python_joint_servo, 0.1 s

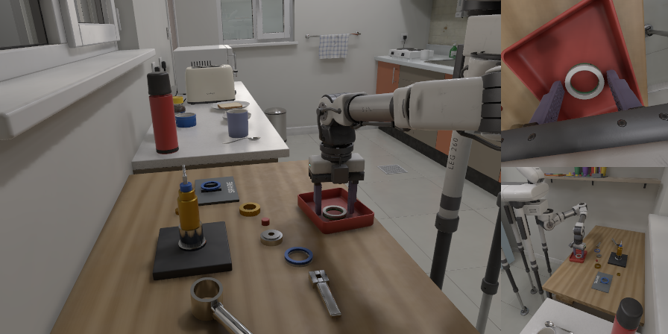R joints -40 103 93 139 84 79 -163, 520 -154 20, 1 1 -100, -91 42 0, 62. Torso joints 614. Base. Camera 1010 450 413, -40 -85 -35, -89 44 -5
arm.servo_j([-0.695, 1.796, 1.628, 2.421, 1.467, 1.376, -2.846])
arm.gripper.move(0.062)
torso.move(0.614)
base.move(0.000, 0.000, 0.000)

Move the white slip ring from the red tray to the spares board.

arm.servo_j([-0.704, 1.795, 1.617, 2.423, 1.460, 1.373, -2.847])
